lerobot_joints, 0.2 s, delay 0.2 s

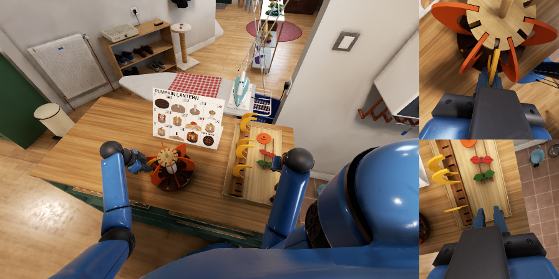R joints 35 -12 141 0 -107 0, 338 -397 1088, 30 -21 -93, -58 -82 0, 22. L joints 1 19 84 22 -99 -78, 566 139 988, 6 -36 -93, -99 -15 -1, 10. Torso joints 823. Base. Camera 101 -22 1740, 57 -18 -80, -30 -95 0
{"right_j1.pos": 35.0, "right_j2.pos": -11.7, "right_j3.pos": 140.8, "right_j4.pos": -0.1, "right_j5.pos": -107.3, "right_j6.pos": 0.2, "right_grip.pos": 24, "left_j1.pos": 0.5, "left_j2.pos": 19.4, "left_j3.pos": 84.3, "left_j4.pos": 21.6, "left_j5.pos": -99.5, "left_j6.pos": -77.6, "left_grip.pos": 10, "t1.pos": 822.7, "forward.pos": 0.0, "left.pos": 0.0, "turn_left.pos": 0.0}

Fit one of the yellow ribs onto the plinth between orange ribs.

{"right_j1.pos": 34.9, "right_j2.pos": -11.8, "right_j3.pos": 140.9, "right_j4.pos": -0.2, "right_j5.pos": -107.3, "right_j6.pos": 0.3, "right_grip.pos": 24, "left_j1.pos": 1.3, "left_j2.pos": 19.1, "left_j3.pos": 83.4, "left_j4.pos": 21.8, "left_j5.pos": -98.7, "left_j6.pos": -78.5, "left_grip.pos": 0, "t1.pos": 822.7, "forward.pos": -0.1, "left.pos": -0.1, "turn_left.pos": 0.0}
